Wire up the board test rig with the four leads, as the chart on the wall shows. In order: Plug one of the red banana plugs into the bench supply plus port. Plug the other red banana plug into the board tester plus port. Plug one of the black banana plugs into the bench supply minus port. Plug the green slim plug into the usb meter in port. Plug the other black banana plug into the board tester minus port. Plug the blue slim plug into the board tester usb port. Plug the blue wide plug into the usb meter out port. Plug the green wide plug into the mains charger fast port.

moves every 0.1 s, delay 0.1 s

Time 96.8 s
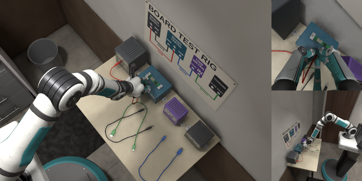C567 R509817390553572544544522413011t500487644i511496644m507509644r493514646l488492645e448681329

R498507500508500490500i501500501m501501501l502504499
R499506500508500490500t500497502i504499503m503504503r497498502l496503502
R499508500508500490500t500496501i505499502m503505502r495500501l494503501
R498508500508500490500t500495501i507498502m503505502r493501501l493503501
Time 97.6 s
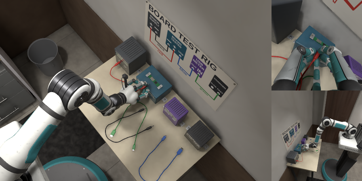C567 R509820389569545557550528418022t500481646i519494647m511515646r487516647l480495647e449695333

Ri499500499l503499499
Rr503500500l503498500
R500502501499500500500i499500500l502499500
hold
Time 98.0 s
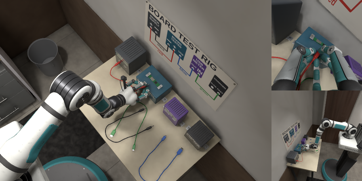C567 R509821389570540559551529419022t500481646i519494646m512515646r488516647l481494647e449697334

Rm499501501
Rr501499500
Rt500504500i496501500m497498500r503496500l504501500
Ri495502500m496496500
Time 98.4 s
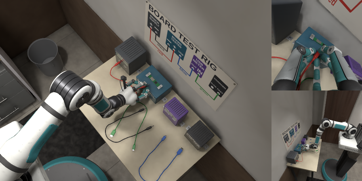C567 R509821389570540558551528419022t500481646i519494647m512515647r489515647l482494646e449697334

Rt500505500i497501500r503495500l505502500
Rt500502499i497501499m497498499r502498499l502501499
Rt500507497i490503495m494493495r506493495l508503496
Ri489504495m494493495r506493495l508502496
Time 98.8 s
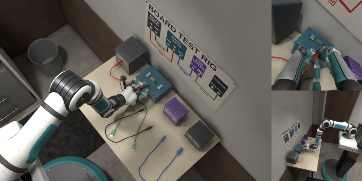C567 R508821389570540559551528419013t500484647i517494647m510511647r492511647l487496646e449697334

Rt500507497i490504495m494494496r505493496
Rt500507497i489504494m494494496r505493496l508502496
Rt500508496i488504493m493493495r505492495l509503495
Rt500509495i487505492m493492494r506491494l510503494
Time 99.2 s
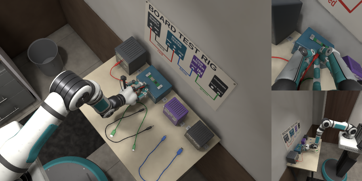C567 R509820389570540559551528419008t500486647i515495647m508509646r494509645l489496645e449697334

Ri485505492m492491493r507490493l511504494
R500503500t500510494i484505491m491490492r507489492l512504493
R498501499t500511494i483506490m491489492r508488492l513504492
R496498496t500512493i482506489m490489491r509487491l514504491
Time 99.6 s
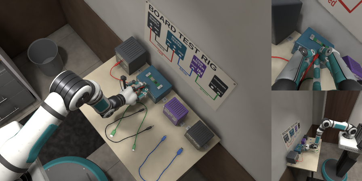C567 R509820389570540559551528419007t500487646i514495647m508508645r494509645l490497645e449697334

R488499490i481507488m490488490r509487490l515505490
R479504484500500500500t500510494i484505490m491489491r508488491l512504492
R480515485502500498500
R487528491503500496500
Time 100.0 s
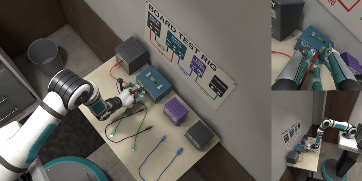C567 R502821384570540559551528419007t500487646i514495647m507508645r494508645l490497645e448698335

R496529498503500496500
R501521502l512504493
R504512504501500499500
R504507504
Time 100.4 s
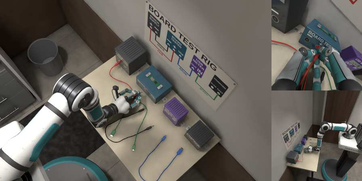C567 R500830382572535560553529420007t500487646i514495647m507508645r494508645l490497645e448708337

R503503504
R502502502
hold
hold
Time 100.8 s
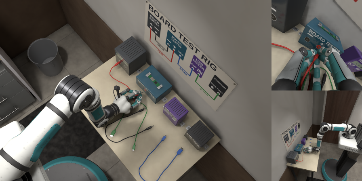C567 R502832383572534560553529420007t500487646i514495647m507508645r494508645l490497645e449710336

R501502502500495499500
R503502503501489498500
R505503503502487499500t500511494i483506490m491488491r509488491l513505492
R505502503502488499500
